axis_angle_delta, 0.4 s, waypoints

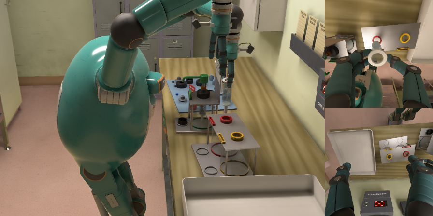R 342 -352 450, 0 0 -100, 0 100 0, 126, tips 0 -75 146, 12 74 147, -12 74 147. L 416 -151 307, 0 -1 -100, -2 -100 1, 28, tips 0 23 145, 12 -23 146, -12 -21 146. Base. Camera 128 -1537 868, 3 90 -43, 100 -4 0

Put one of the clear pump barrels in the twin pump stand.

right position: 0.0 0.0 0.0
left position: 0.3 0.5 -6.1; rotation: -1.00 -0.02 -0.01 3.6; gripper: 1.3; thumb: 0.0 -0.7 -0.2; index: 0.0 0.7 -0.2; middle: 0.0 0.5 -0.1
base: 0.0 0.0 0.0
